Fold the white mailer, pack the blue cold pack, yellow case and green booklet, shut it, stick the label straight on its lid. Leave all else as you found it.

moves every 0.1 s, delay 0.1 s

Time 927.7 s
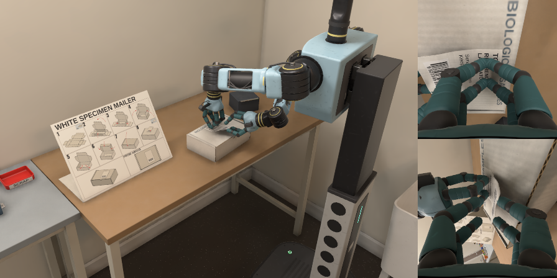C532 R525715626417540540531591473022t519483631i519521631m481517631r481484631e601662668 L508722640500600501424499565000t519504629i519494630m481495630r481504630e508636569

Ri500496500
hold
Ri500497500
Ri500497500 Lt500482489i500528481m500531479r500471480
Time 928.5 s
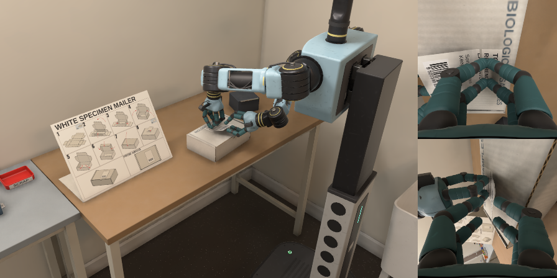C532 R525715627417540540531591473017t519483631i519516631m481517631r481484631e601662668 L508722640500600501424499565000t519505629i519494630m481495630r481505630e508636569

Lt500486492i500522486m500524485r500477485
Ri500501500 Lt500477486i500534475m500536473r500465474
Lt500477485i500534474m500536472r500464473
Lm500536473
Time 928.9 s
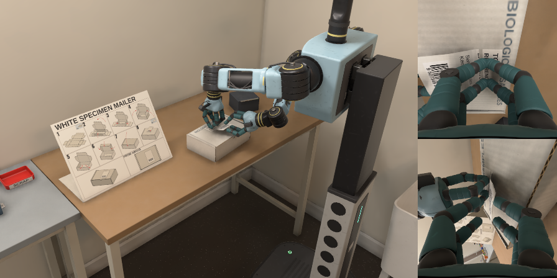C532 R525715627417540540531591473017t519483631i519516631m481517631r481484631e601661668 L508722640500600501424499565000t519504629i519494629m481495630r481504629e508636569

R504500499 Lt500477486i500534475
R511501495i500501500
R518500494500500499500t500489500i500513500m500511500r500488500e503500501 Li500535475m500537473r500464473
R525499494499500498500i500513498
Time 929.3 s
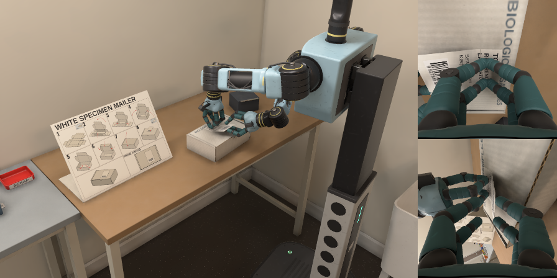C532 R526715626417539540531591473022t519483631i519521633m481517631r481483631e601662668 L508722640500600501424500565000t519503629i519494629m481495630r481504629e508636569

R533495501497501494500i500510497r500490500
R539491514494502490500i500503498 Li500535474
R538487530492502485500i500499500 L501502498499500501500t500480488i500531478m500534476r500468477
R540485540490503482500i500497500 L503492496t500494496i500515491m500516490r500485491
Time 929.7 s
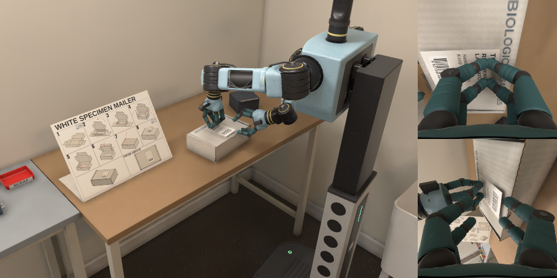C532 R537713627420547538537588470043t519472631i519531631m481528631r481472631e604660671 L508722640500600501424499565000t519504629i519494630m481495630r481504630e508636570

R540484540490503482500 L509486491t500511501i500493500m500493500r500508500e493486494
R537485534491503484500i500498500 L518484484t500517502i500485501m500484501r500517501
R528487523493502488500t500488500i500511500m500512500r500487500 L525489478m500485501
R517492512t500480500i500519500m500520500r500480500 L528497476
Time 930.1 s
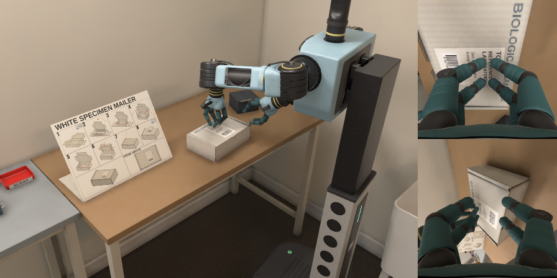C532 R549709640432565534552575459041t519472631i519529631m481528631r481472631e618651685 L511718637499600500424499565012t519515631i519487630m481487631r481513630e506633567

L522505480
Ri500512500 L514513487
L507515493
L503513497
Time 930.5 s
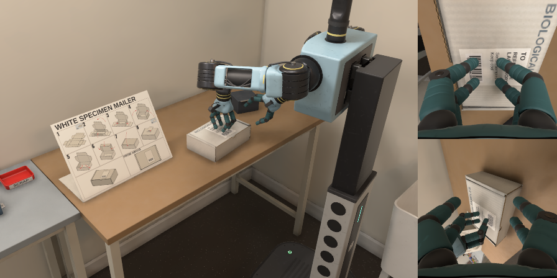C532 R552708642435569533555572457078t519453631i519547631m481547631r481454631e623647688 L517720631499600500424499565025t519521631i519479631m481479631r481521631e504632563

L502509499
L501509498
L501510498
hold
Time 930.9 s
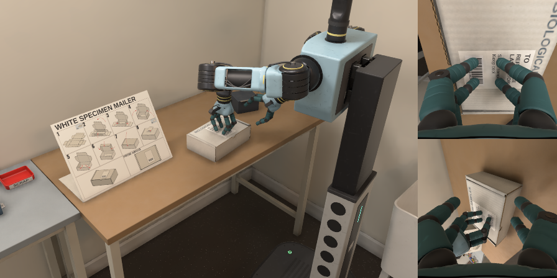C532 R552708642435569533554572457080t519452631i519548631m481548631r481453631e623647688 L518722631499600501424498565025t519520631i519479631m481479631r481521631e504633564

hold
Lt500501501
hold
Lr500501501
Lt500502501
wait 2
R497493509 L501497497r500501502
R495486518e510482508 L499485495t500509502i500492501m500493501r500508502e495489496
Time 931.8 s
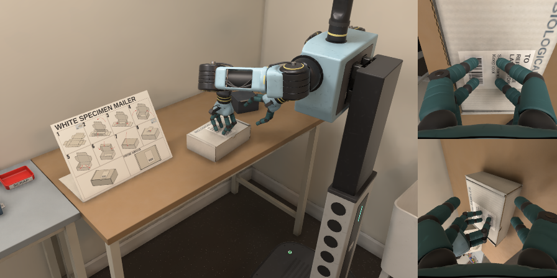C532 R552708642435569533554572457080t519452631i519548631m481548631r481453631e623647688 L518722631498600501424498565025t519520631i519479631m481479631r481521630e504633564

R493478529 L492473485t500524500i500481500m500481500r500523501
R493474532 L486464473t500527499i500473500m500474500r500528499
R494475530 L480464461t500519499i500479500r500521499
R494478524 L476468454
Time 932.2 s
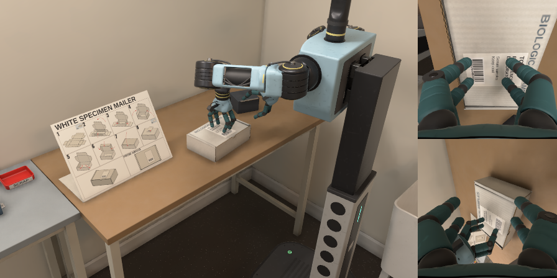C532 R550702650435569533555572457080t519452631i519548631m481548631r481453631e628640691 L515716628499600500424499565059t519540632i519465632m481465632r481537632e502628559

R496486515 L472471451
L471473451r500501500e492482448
L471474452e495484448
L473475454e499486451
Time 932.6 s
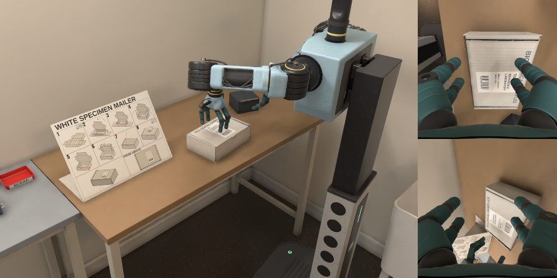C532 R549697657435569533555572457080t519452631i519548631m481548631r481452631e633635693 L507705613499600501424499565079t519548631i519453631m481453631r481548631e497622542

L477478460e501490458
L482483467e503492466
L489489480
L495495490
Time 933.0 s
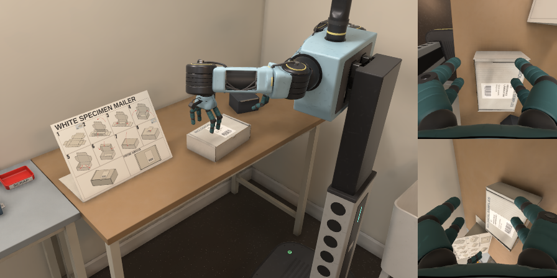C532 R549697657435569533555572457080t519452631i519548631m481548631r481452631e633635693 L498698599500600501424499565079t519548631i519453631m481452631r481548631e497618527

hold
hold
hold
hold
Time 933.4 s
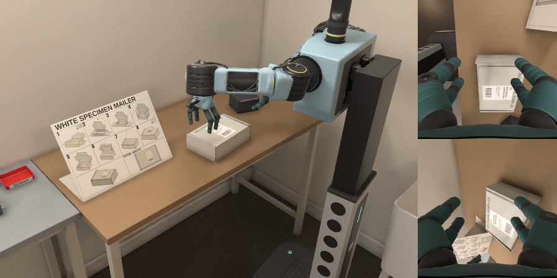C532 R548697657435569533555572457080t519452631i519548631m481548631r481452631e633635693 L497697597500600500424500565079t519548631i519453631m481452631r481548631e497617524

hold
hold
R501499499
hold
hold
R502500499
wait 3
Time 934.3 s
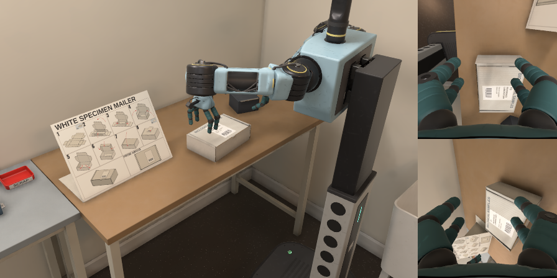C532 R549697657435569533555572457080t519452631i519548631m481548631r481452631e633636693 L497697597500600500424500565079t519548631i519453631m481452631r481548631e497617524

hold
hold
hold
hold
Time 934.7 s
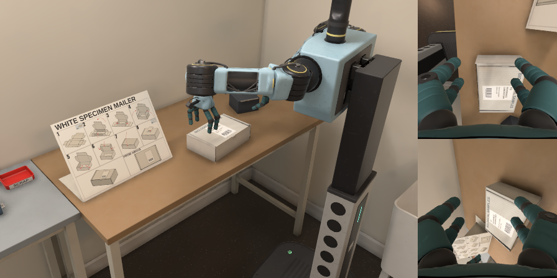C532 R549697657435569533555572457080t519452631i519548631m481548631r481452631e633636693 L497697597500600500424500565079t519548631i519453631m481452631r481548631e497617524

hold
hold
hold
hold
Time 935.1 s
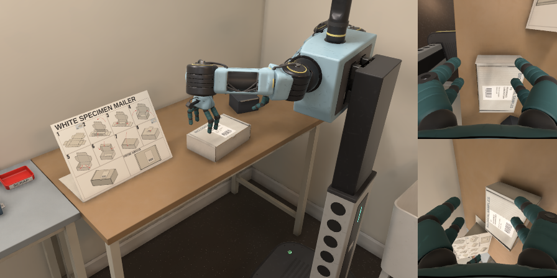C532 R549697657435569533555572457080t519452631i519548631m481548631r481452631e633636693 L497697597500600500424500565079t519548631i519453631m481452631r481548631e497617524

done
